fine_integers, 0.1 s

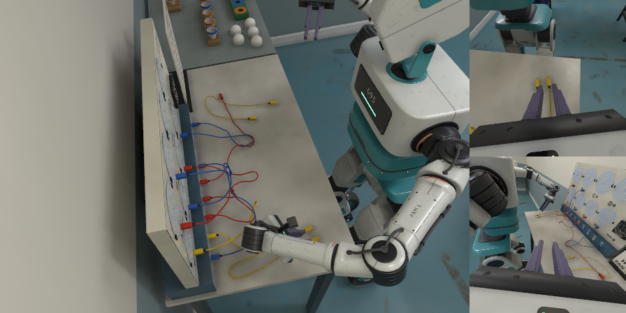R 182 -409 307, 37 79 -50, 91 -42 0, 24. L 388 240 65, -62 -19 -76, -29 96 0, 24. Base. Camera 597 626 1087, -5 -59 -81, -98 18 -8
18232,-40887,30732,-19665,-12525,-11436,2395,38837,24013,6534,3630,-24146,1291,2389,0,0,0

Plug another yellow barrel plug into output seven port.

18188,-40895,30752,-19663,-12523,-11442,2395,38456,24160,5935,3501,-24174,1258,2389,0,1,-2
